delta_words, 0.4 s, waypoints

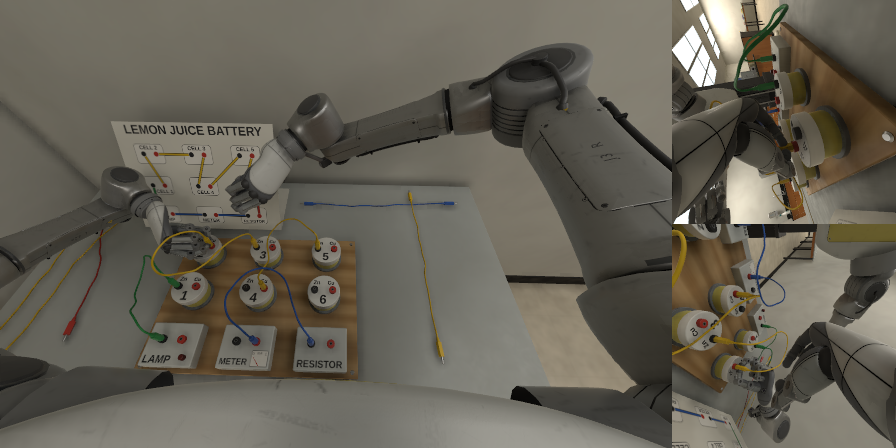R -209 388 357, -82 56 14, -17 0 -99, 11, tips 17 31 122, 18 70 124, 7 47 80, -11 43 71. L -320 528 326, 86 50 12, -14 0 99, 0, tips 18 -40 121, 19 -61 123, 7 -49 67, -11 -46 60. Base. Camera 617, 0 81 59, 100 0 0

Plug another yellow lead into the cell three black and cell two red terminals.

R up 1 close 1t500500500i500500500m500500500r500500500 L right 2 down 10 tipaway 0 open 1t503472486i506527482m500500500r500500500 B500500500
